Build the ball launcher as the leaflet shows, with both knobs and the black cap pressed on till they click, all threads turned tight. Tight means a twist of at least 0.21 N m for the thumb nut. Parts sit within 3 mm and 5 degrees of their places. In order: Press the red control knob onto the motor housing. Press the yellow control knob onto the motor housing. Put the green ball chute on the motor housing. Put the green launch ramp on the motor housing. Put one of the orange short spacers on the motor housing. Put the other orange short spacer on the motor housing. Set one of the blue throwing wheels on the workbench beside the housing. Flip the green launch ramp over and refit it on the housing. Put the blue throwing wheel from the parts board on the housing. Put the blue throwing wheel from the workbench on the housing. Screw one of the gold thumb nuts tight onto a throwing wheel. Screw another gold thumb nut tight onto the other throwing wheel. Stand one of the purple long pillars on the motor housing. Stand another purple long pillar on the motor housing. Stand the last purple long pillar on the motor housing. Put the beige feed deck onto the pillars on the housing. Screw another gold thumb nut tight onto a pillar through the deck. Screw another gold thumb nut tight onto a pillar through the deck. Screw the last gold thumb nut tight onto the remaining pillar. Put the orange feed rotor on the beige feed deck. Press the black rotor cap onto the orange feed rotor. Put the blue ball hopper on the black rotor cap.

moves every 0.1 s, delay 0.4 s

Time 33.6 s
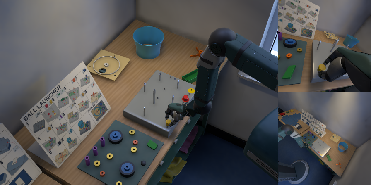C547 R543827506472595486455500589008t515531624i515564625m506544564e576690484

R530497552500512499500
R529497553500511500500
R528499553501511500500
R527500553501510500500
R524502548500508499500
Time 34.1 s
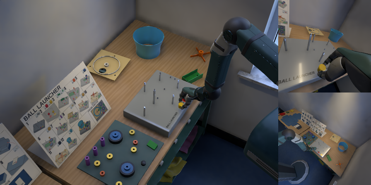C547 R559824531470595492476500597009t515531624i515564625m506545563e590688497

R520504542500507499500
R515507532500505500500
R511509522501503500500
R507510511
R503508504501501500500
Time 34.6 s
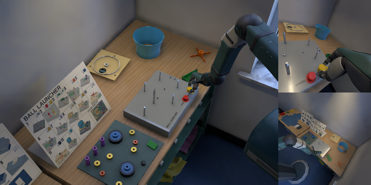C547 R571824556469595498493500600009t515531624i515564625m506545563e603690505

R501505501
hold
R501501500
hold
hold
